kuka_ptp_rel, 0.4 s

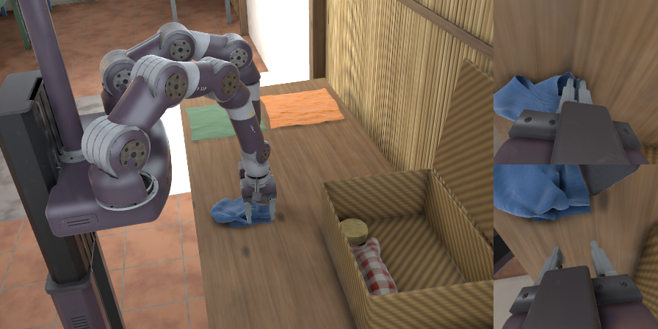R joints -39 56 41 65 1 18 -51, 374 63 75, 0 0 -100, 100 -3 0, 56. L joints 10 71 26 83 -7 0 85, 392 248 13, -1 0 -100, 100 -3 -1, 11. Torso joints 888. Base. Camera 204 -1091 1011, 10 83 -54, 98 -17 -8

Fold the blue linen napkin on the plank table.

L: PTP_REL {A1 -0.02, A2 -0.19, A3 0.34, A4 0.05, A5 0.03, A6 -0.33, A7 -0.01}
L: GRIP(0.9)
